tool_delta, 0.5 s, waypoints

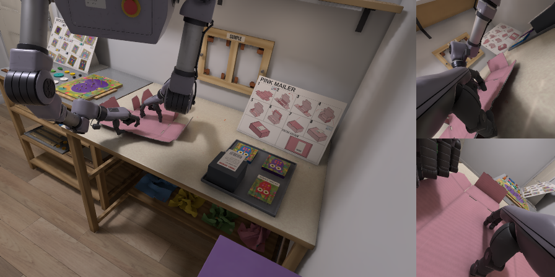R -213 660 1101, -1 100 1, -93 -1 36, 85, tips 13 -4 124, 25 96 125, 5 95 124, -11 41 65, -27 37 59. L -278 642 950, 36 90 27, -78 44 -44, 28, tips 16 -16 108, 23 -74 110, 5 -44 74, -11 -40 66, -27 -38 59. Base. Camera 676, 7 56 82, 99 -12 0

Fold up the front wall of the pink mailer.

R506494515501502498497t502503501i500499500m500500501r500500500l500500500 L488482493501501502485t494486498i500500500m500500500r500500500l500500500 B500500500
